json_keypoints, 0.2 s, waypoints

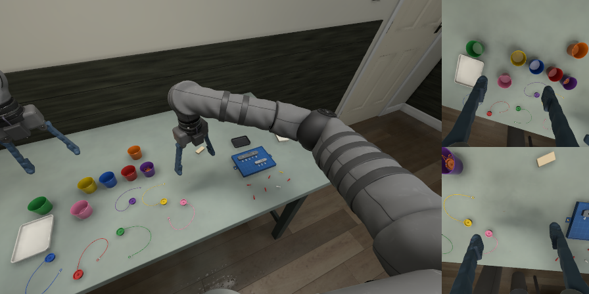R 534 0 137, 0 0 -100, 48 -88 0, 124. L 547 415 221, 1 -2 -100, 45 -89 2, 103. Camera 99 -14 648, 68 -12 -72, -17 -98 0
{"right": {"points": [534.1, -0.5, 257.3, 499.6, 62.7, 137.3, 568.6, -63.6, 137.3]}, "left": {"points": [545.9, 417.3, 340.5, 574.3, 360.0, 221.8, 519.3, 470.0, 219.2]}}

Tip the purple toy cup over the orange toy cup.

{"right": {"points": [534.1, -0.5, 257.2, 499.5, 62.7, 137.2, 568.6, -63.6, 137.2]}, "left": {"points": [551.1, 384.5, 312.8, 568.8, 319.7, 201.9, 550.6, 414.9, 186.8]}}
